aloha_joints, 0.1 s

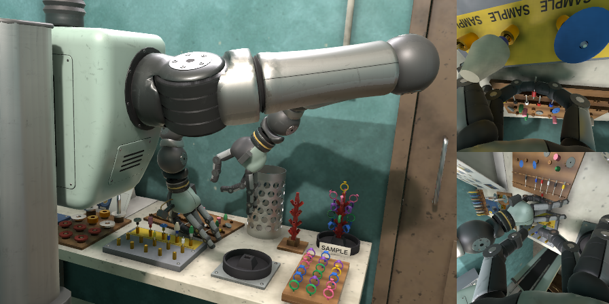R joints 114 61 -123 123 -37 22 -118, 452 -129 181, 0 65 -76, 9 -76 -64, 16, tips 0 -17 145, 23 103 129, 0 16 147, -23 103 129. L joints 91 9 -115 104 -59 -20 79, 477 -34 9, 25 -12 -96, 23 97 -6, 0, tips 0 11 128, 23 -94 136, 0 -3 131, -23 -81 144. Torso joints 723. Base. Camera -531 -540 500, 91 36 -22, 38 -92 5
[1.586, 0.154, -2.011, 1.814, -1.026, -0.353, 1.385, 0.00, 0.000, 0.011, 0.128, 0.023, -0.094, 0.136, 0.000, -0.003, 0.131, -0.023, -0.081, 0.144, 1.991, 1.072, -2.155, 2.148, -0.649, 0.377, -2.064, 0.12, 0.000, -0.017, 0.145, 0.023, 0.103, 0.129, 0.000, 0.016, 0.147, -0.023, 0.103, 0.129, 0.723, 0.000, 0.000, 0.000]

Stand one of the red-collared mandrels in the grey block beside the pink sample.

[1.626, 0.142, -2.001, 1.805, -1.030, -0.325, 1.329, 0.00, 0.000, 0.006, 0.125, 0.023, -0.088, 0.141, 0.000, 0.006, 0.125, -0.023, -0.078, 0.145, 1.990, 1.072, -2.156, 2.148, -0.649, 0.376, -2.065, 0.13, 0.000, -0.018, 0.145, 0.023, 0.102, 0.129, 0.000, 0.016, 0.147, -0.023, 0.102, 0.129, 0.723, 0.000, 0.000, 0.000]
